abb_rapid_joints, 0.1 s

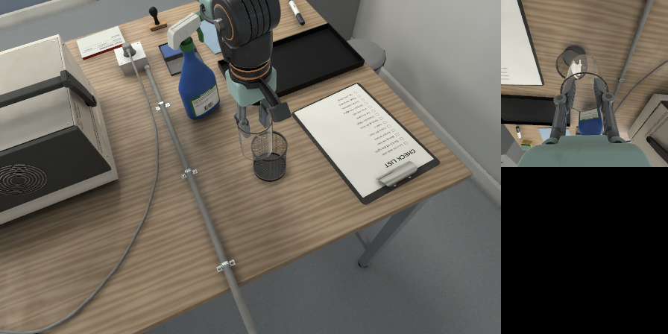R joints -11 8 89 0 -97 4, 385 72 1044, 0 -1 -100, 13 -99 1, 32. Torso joints 580. Camera 765 -69 1538, -50 16 -85, 40 91 -7
MoveAbsJ [-10.9,7.9,89.2,-0.5,-96.9,3.5], vmax, fine, tool0;
g_MoveTo 32.4;
Set_torso [580.2];

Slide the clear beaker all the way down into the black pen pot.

MoveAbsJ [-14.9,8.3,88.3,-0.1,-96.6,6.6], vmax, fine, tool0;
g_MoveTo 34.2;
